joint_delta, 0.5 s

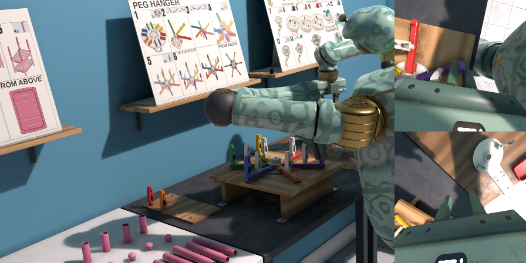R joints 147 55 -121 118 142 -100 119, 468 -263 190, 1 -1 -100, -54 -84 0, 40. L joints 117 34 -93 142 114 -77 39, 329 33 136, -1 -35 -94, -100 3 0, 11. Torso joints 186. Base. Camera -442 1325 610, 68 -69 -24, -72 -69 -9

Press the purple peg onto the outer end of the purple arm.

R500501500500500500500500 L498503500499500500496511
